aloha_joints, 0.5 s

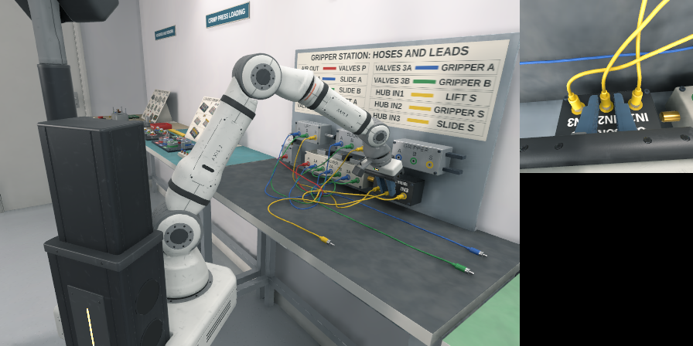R joints 51 24 94 13 34 -25, 490 -486 69, 40 -29 -87, 58 81 0, 21. Torso joints 345. Base. Camera -528 -422 408, 90 32 -30, 34 -94 2
[0.891, 0.420, 1.643, 0.231, 0.586, -0.429, 0.19, 0.345, 0.000, 0.000, 0.000]

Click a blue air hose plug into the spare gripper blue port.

[0.916, 0.297, 1.742, 0.161, 0.592, -0.284, 0.19, 0.345, 0.000, 0.000, 0.000]
